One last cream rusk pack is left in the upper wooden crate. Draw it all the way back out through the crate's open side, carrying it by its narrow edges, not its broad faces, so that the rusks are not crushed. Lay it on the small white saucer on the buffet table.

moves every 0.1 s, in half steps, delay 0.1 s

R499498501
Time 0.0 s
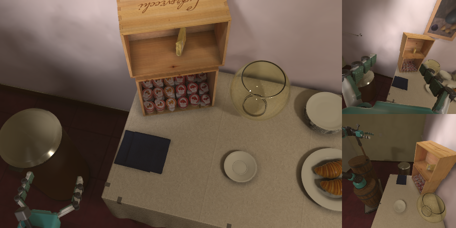C564 R417742327508524597599504491116

R505502507
R512508516501502499500
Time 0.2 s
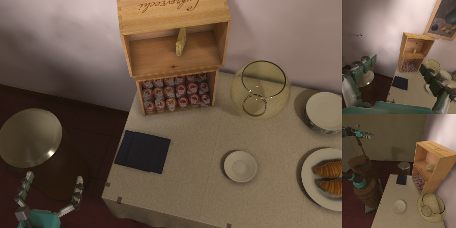C564 R417742327508524597599504491116

R524518533506506497500
R538526551508508497500
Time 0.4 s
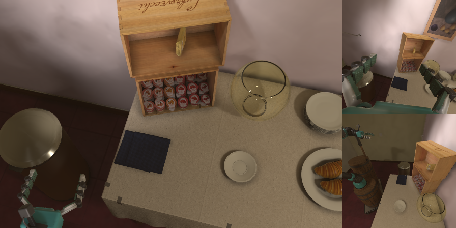C564 R419743329509523597599503490116

R550536564510508495500
R557540574513510495500
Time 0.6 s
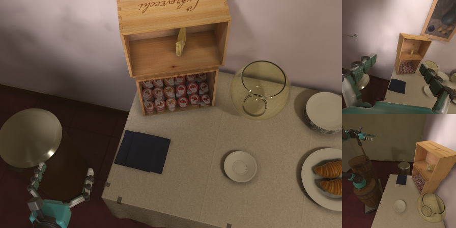C564 R424747336513519597599503487116

R561542578513510495500
R563544579510508495500
